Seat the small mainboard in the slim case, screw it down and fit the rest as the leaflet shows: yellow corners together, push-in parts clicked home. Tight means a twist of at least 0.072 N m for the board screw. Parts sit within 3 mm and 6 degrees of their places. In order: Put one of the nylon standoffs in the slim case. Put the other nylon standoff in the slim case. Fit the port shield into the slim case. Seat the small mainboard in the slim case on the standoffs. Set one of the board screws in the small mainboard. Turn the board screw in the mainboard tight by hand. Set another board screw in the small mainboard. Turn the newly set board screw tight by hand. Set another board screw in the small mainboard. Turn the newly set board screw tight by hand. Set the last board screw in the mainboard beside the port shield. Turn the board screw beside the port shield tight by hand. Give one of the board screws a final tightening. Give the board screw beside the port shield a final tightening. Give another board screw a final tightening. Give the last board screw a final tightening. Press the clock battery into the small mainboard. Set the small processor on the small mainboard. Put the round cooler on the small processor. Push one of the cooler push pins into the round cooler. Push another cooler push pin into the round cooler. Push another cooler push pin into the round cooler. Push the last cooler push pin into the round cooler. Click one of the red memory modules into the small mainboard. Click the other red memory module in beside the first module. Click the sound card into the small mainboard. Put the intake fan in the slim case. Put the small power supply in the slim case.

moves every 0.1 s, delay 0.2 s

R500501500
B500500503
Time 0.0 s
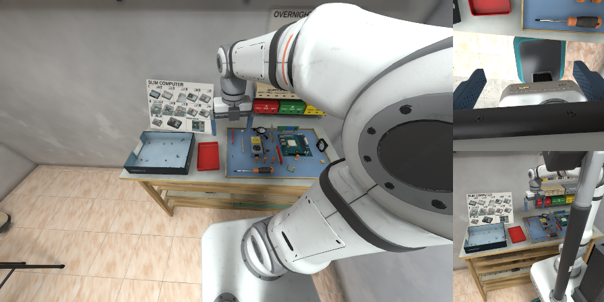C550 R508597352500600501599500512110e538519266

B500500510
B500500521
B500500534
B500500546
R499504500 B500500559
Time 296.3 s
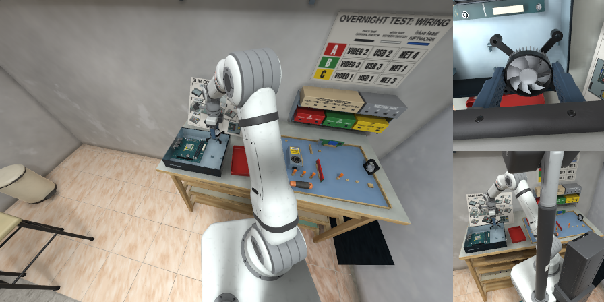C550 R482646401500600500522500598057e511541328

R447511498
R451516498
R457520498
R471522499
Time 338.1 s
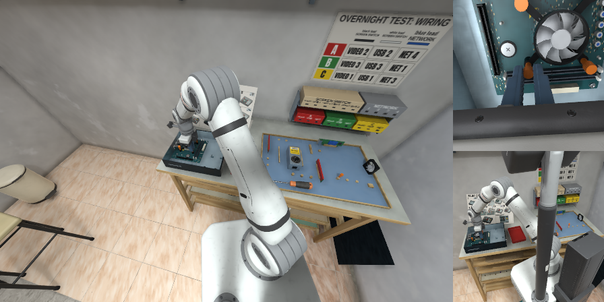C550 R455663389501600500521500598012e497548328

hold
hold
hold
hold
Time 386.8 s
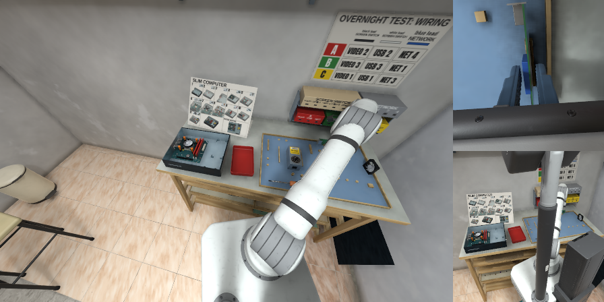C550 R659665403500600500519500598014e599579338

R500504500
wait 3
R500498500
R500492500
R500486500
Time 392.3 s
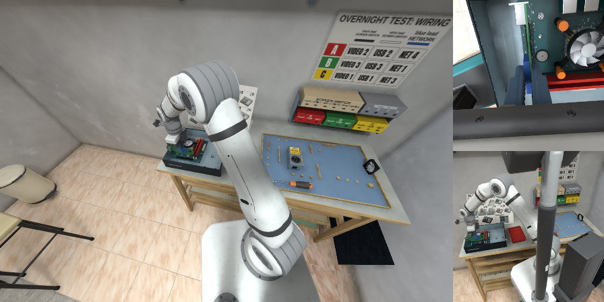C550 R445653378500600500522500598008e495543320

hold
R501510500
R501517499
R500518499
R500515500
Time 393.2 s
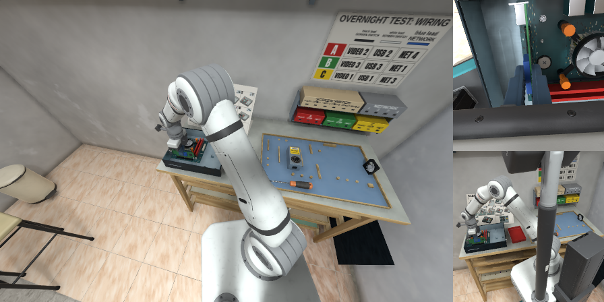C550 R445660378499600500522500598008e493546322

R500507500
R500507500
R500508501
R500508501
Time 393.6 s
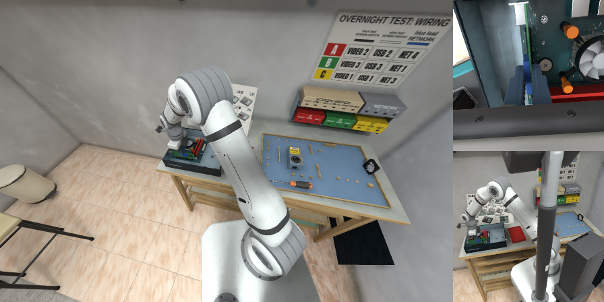C550 R445662378499600500521500598008e492546323

R500508501
R501508501
R501508501
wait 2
R501506501
R501505501
R501503501
R501502501
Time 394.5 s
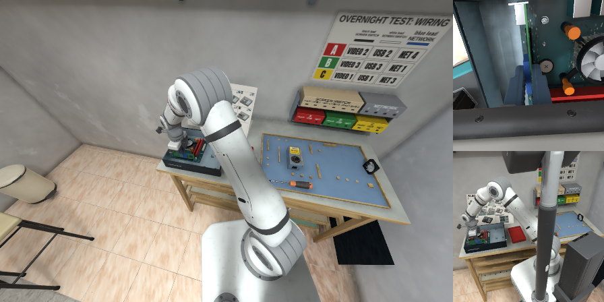C550 R445662378499600500522500598008e492546323

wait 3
R501502501500500499514
R501502501500500499508
hold
hold
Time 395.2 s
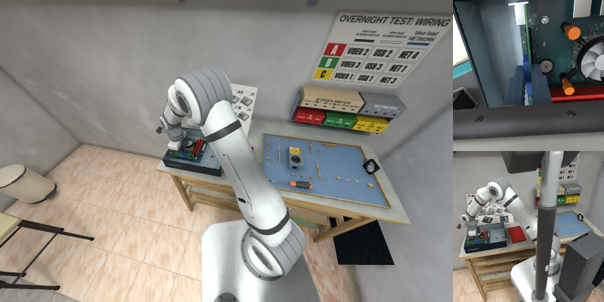C550 R445662378500600500522500598020e492546323

hold
hold
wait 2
R500492500
R503481500500500500540
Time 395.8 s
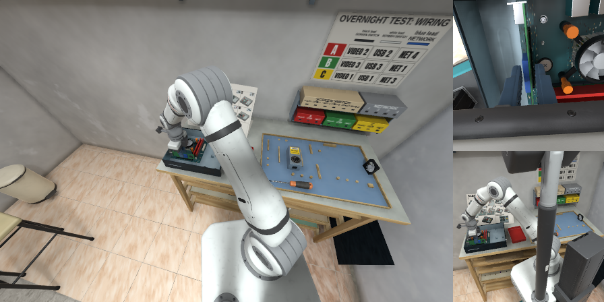C550 R445662378500600500522500598016e492546323

R518477498500500500540
R535482497500500500540
R547491497500499500540
R554500496500499500537
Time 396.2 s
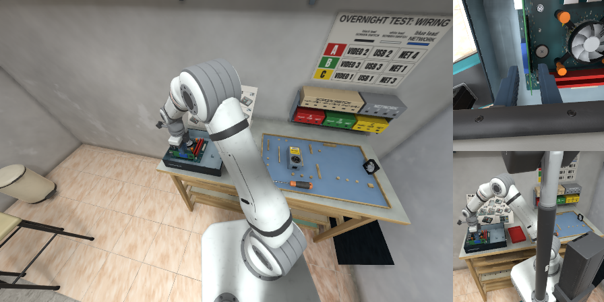C550 R453652377500600500522500598033e499540318

R556504496500499500500
R556503496
R556503496
R556504496500499499500
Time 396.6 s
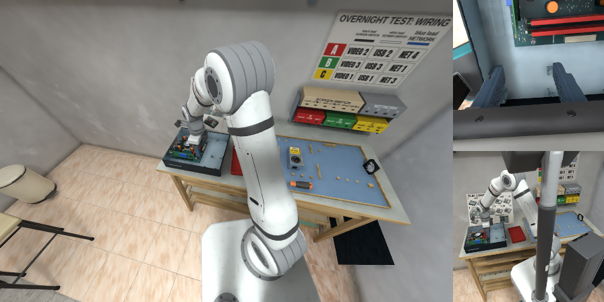C550 R476651376499600500520500598069e512533314

R556504496
R556503496499498500500
R556503496
R557504496500499499500
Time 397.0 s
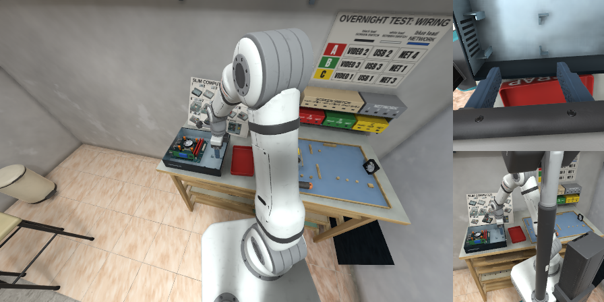C550 R500651374499600500518500598070e523529311

R557504496
R556503496500499499500
R556503497
R556504497500498499500
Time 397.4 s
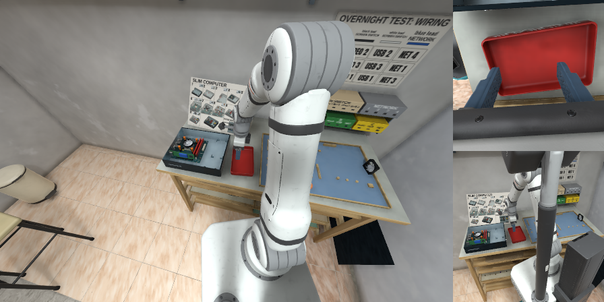C550 R525651373499600500517500599070e533527308

R556504497
R557503497500499499500
R557503497500499499500
R557503497500498500500
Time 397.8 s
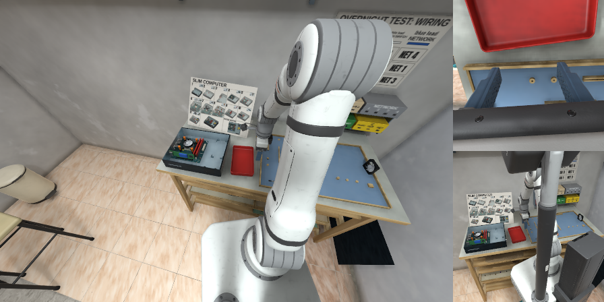C550 R549651371499600500515500599070e542526307

R556504497
R557504497500499499500
R557504497
R557503497500499499500
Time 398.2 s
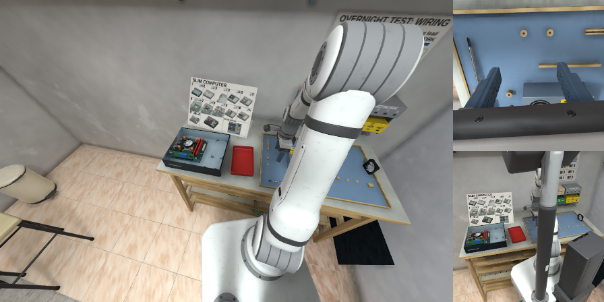C550 R574651369499600500513500599070e551527308

R557504497500498499500
R557504497
R557504497500499499500
R557504498500499499500
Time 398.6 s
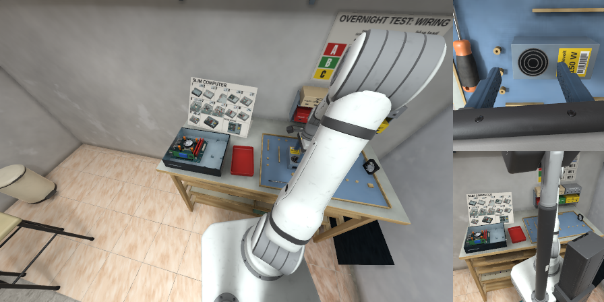C550 R598651367499600500511500599070e562530309

R557504498
R557504497500499500500
R556504496
R556504496500499499500
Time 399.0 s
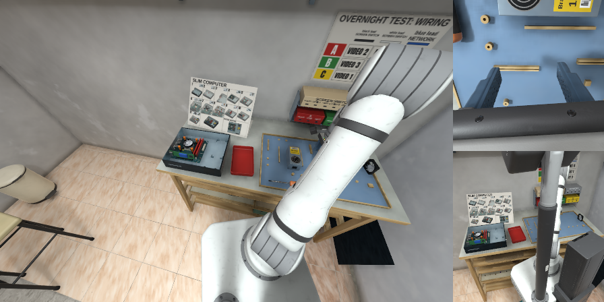C550 R623651366499600500509500600070e574536311

R556504497500498499500
R557504497
R557504497
R556504497500499499500
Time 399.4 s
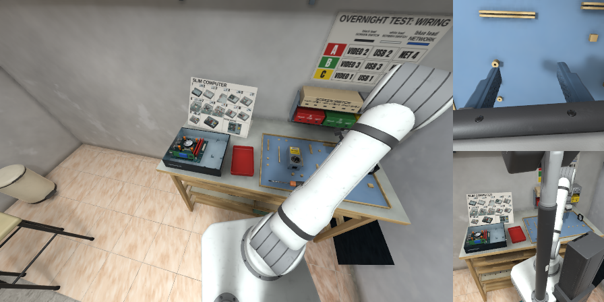C550 R650650364499600500507500600070e587544313

R556505497
R556506496
R554506496
R548507497500499500500
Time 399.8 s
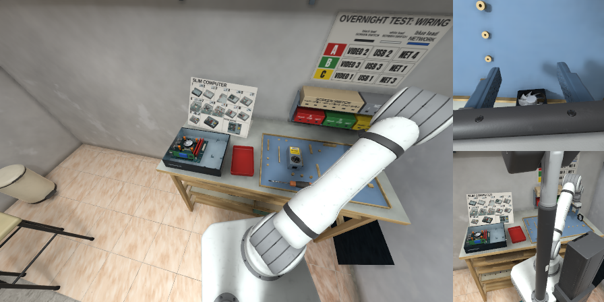C550 R671651363500600500506500600070e601557314

R537508498
R525509498
R512507499
R504505500
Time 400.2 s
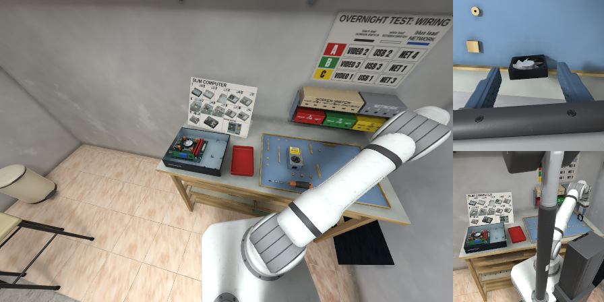C550 R688653362499600500506500600070e612570315

hold
hold
R500514499
R500523498
R501526499
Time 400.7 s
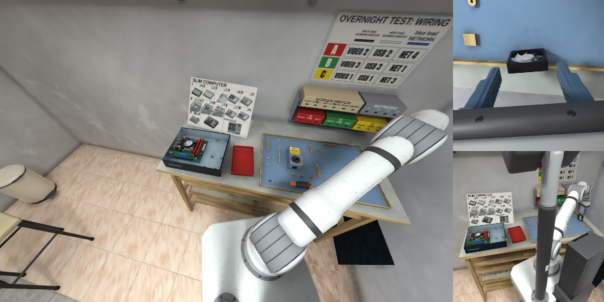C550 R689654362500600500506500600070e613572316

R500523500
R500515500
hold
hold
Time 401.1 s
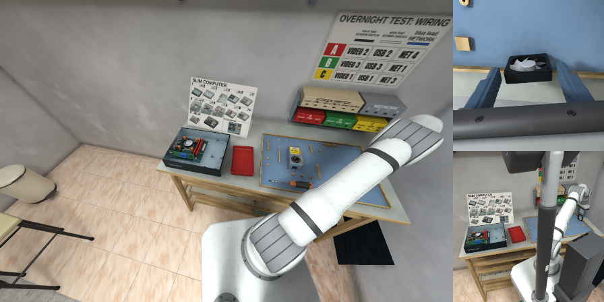C550 R689662361500600500506500600070e614575316

R500504500500500500460
R500504500500500500460
R499504500500500500460
hold
R500504500500500500460
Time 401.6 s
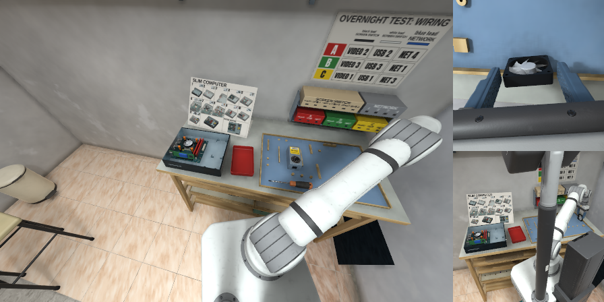C550 R689662361500600500506500600065e614574316

R501504500500500500490
R500504500500500500490
R500504500500500500490
hold
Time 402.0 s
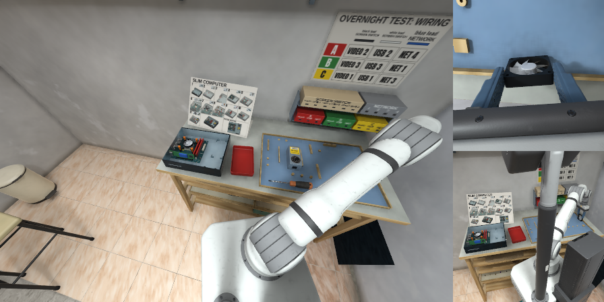C550 R689662361500600500506500600059e614574316

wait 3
R500498500
R500492500
R500486500
R500485499
